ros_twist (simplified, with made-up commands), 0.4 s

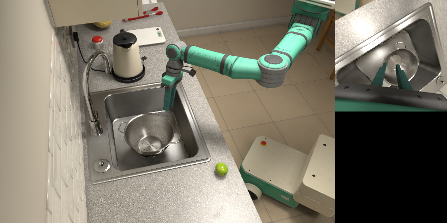R 454 551 970, -2 28 -96, -8 96 28, 34. Camera -79 1409 2018, 36 -58 -73, -85 -53 0

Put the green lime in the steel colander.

twist: {linear: {x: -0.197, y: 0.089, z: 0.070}, angular: {x: -0.18, y: 0.06, z: -0.53}}
gripper: {position: 0.038}
